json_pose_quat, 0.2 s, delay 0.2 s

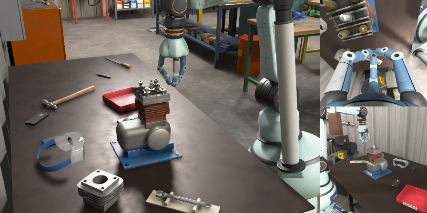R 286 239 295, 1 0 -100, -100 2 -1, 7, tips 0 -11 145, 11 6 145, -10 6 146. Base. Camera -63 1305 711, 32 -85 -41, -94 -35 0
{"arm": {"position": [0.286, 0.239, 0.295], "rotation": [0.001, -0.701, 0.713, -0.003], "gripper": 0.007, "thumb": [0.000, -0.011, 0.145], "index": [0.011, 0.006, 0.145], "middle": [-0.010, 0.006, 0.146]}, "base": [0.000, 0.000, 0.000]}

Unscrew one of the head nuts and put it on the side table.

{"arm": {"position": [0.232, 0.274, 0.237], "rotation": [0.001, -0.440, 0.898, -0.002], "thumb": [0.000, 0.006, 0.135], "index": [-0.012, -0.007, 0.128], "middle": [0.013, -0.007, 0.129]}}
